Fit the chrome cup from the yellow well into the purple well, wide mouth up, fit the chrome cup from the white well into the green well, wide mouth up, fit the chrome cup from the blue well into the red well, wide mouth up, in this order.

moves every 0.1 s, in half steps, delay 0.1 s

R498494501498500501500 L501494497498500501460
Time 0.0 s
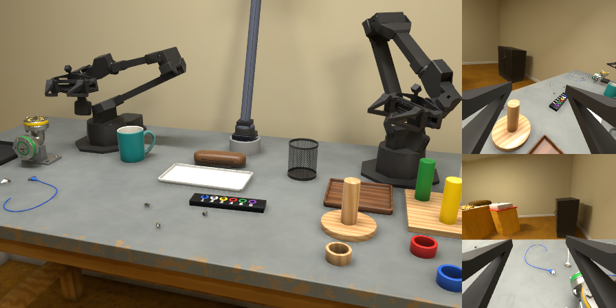C520 R369569570483507402402501517066 L575568498407508464463494593066

L498488497499500498460
L491478494499502494461
L471464480500508481500
L445448461499512468500
L418448443499516461500
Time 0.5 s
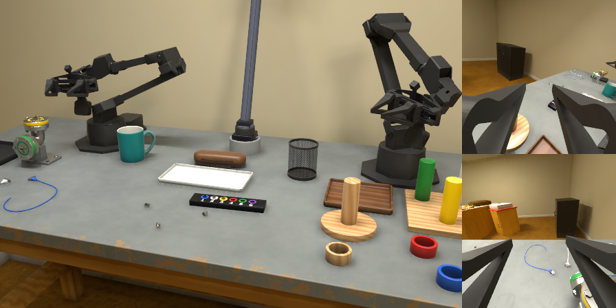C520 R369569570483507402402501517066 L573566497407513466465493593028

L396454430497516457500
L380472431496516460500
L368490438496514460500
L360506452498514462500
L358518468499514463500
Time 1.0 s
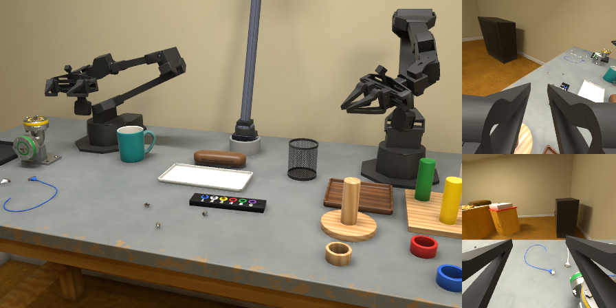C520 R369569570483507402402500517066 L552562486411540478475498597021

L359530484498514466500
L361540499496514467500
L367548513496514470500
L372554525496514470500
L381560536497512472500
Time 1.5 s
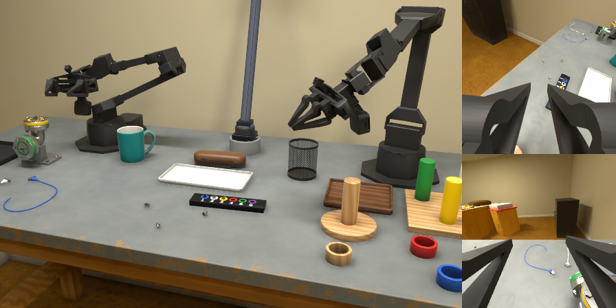C520 R369569570483507402402500517066 L525572485422562487484500599021

L392564545498512473500
L398570551496512474500
L400574555497514476500
L400582555497514476500
L403588552497514476500
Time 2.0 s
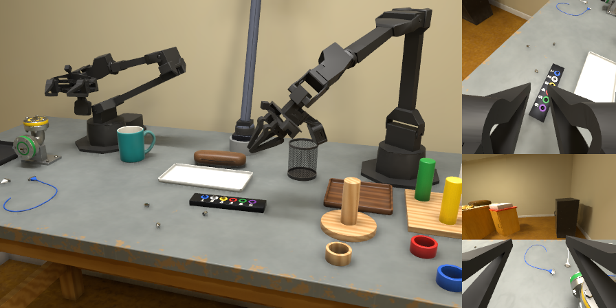C520 R369569570483507402402500517066 L505589496436577494491500600021

L416586542498512478500
L431574529498510482500
L449556513497508488500
L466538502498504492500
L477518497
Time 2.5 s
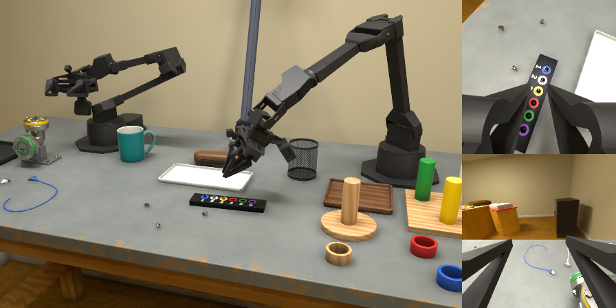C520 R369569570483507402402500517066 L492607504449586499499500600021

L483502496
hold
L488484496498502504500
hold
hold
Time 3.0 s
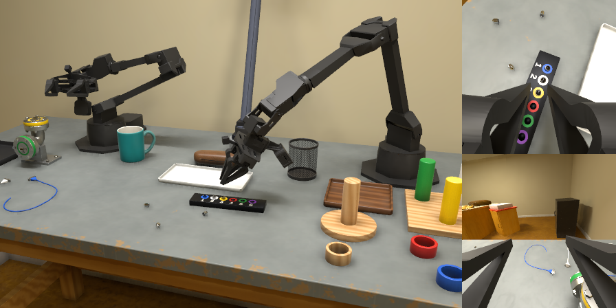C520 R369569570483507402402500517066 L491611504451587499499500600021

L493494497497504502500
L499510498494508499500
L500524500492510498500
L502532503493510500500
L501534506494508499500
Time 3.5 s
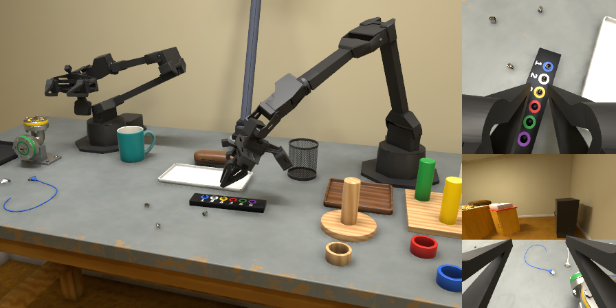C520 R369569570483507402402500517066 L491613503452588499503503600021

L499530506
L498524504
L495518503
L495512503
L494506501
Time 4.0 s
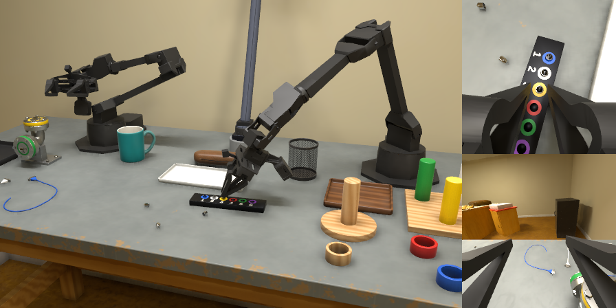C520 R369569570483507402402500517066 L491620504453588499506504600021

hold
L496498500
hold
hold
L496494500499500503487
hold
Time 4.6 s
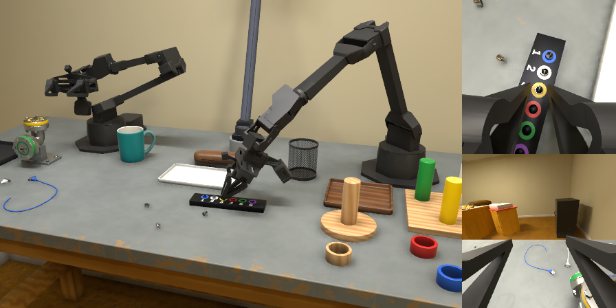C520 R369569570483507402402500517066 L491621504453588499506504600021

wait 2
L497494499499500503497
hold
L497494499499500503497
L496478498498500504500
L494452494496500509500
L500436493495498508500
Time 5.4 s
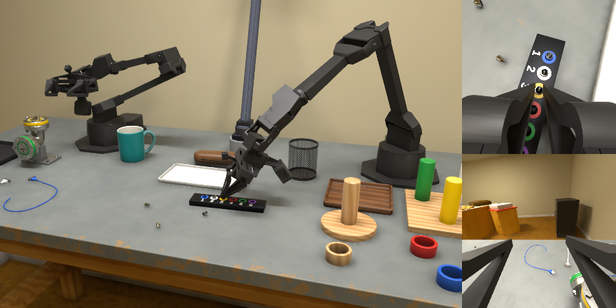C520 R369569570483507402402500517066 L491621504452588499506504600009

L509424492496496505500
L534430486498492504500
L564450477499488503500
L581468471498486504500
L580480470498486504500
